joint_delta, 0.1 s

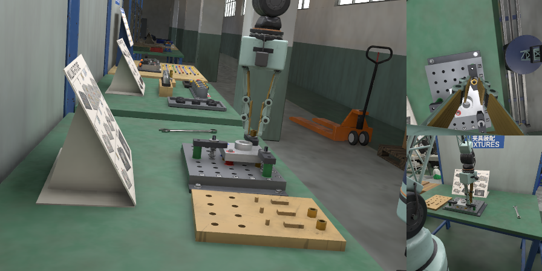R joints -3 35 124 0 21 110, 650 30 104, 0 0 -100, -96 29 0, 24. Torso joints 161. Camera 944 1317 351, -12 -97 -22, -99 10 10

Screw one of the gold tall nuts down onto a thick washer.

R500500500502499298500
